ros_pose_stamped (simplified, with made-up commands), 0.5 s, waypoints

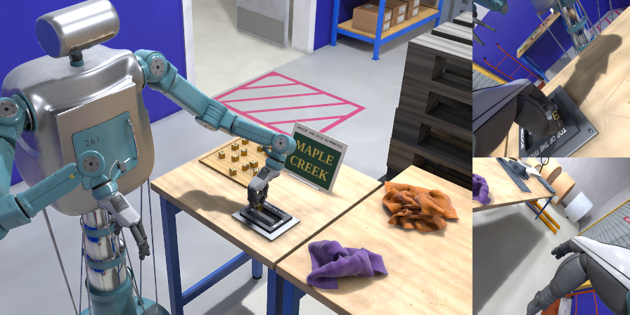R 449 -165 279, 0 0 -100, 100 0 0, 96, tips 15 -12 123, 21 106 124, 4 106 125. L 357 409 40, -1 1 -100, 2 100 1, 12, tips 15 -28 124, 15 -67 126, 7 -43 63. Base. Camera 1453 -781 1274, -60 59 -54, 71 71 -1
right_pose: {position: {x: 0.4487, y: -0.1645, z: 0.2788}, orientation: {x: -0.707, y: -0.707, z: 0.000, w: 0.000}}
right_gripper: {position: 0.0960}
right_thumb: {thumb_x: 0.0150, thumb_y: -0.0120, thumb_z: 0.1231}
right_index: {index_x: 0.0212, index_y: 0.1056, index_z: 0.1243}
right_middle: {middle_x: 0.0040, middle_y: 0.1063, middle_z: 0.1253}
left_pose: {position: {x: 0.3568, y: 0.4090, z: 0.0403}, orientation: {x: -0.008, y: -1.000, z: -0.005, w: 0.005}}
left_gripper: {position: 0.0123}
left_thumb: {thumb_x: 0.0153, thumb_y: -0.0277, thumb_z: 0.1239}
left_index: {index_x: 0.0149, index_y: -0.0666, index_z: 0.1256}
left_middle: {middle_x: 0.0071, middle_y: -0.0434, middle_z: 0.0629}
base: {forward: 0.0000, left: 0.0000, turn_left: 0.000}

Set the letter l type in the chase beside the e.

left_pose: {position: {x: 0.3548, y: 0.4112, z: 0.0600}, orientation: {x: 0.005, y: -1.000, z: -0.005, w: 0.005}}
left_gripper: {position: 0.0183}
left_thumb: {thumb_x: 0.0153, thumb_y: -0.0221, thumb_z: 0.1249}
left_index: {index_x: 0.0148, index_y: -0.0718, index_z: 0.1256}
left_middle: {middle_x: 0.0061, middle_y: -0.0443, middle_z: 0.0718}
base: {forward: 0.0001, left: 0.0000, turn_left: 0.000}
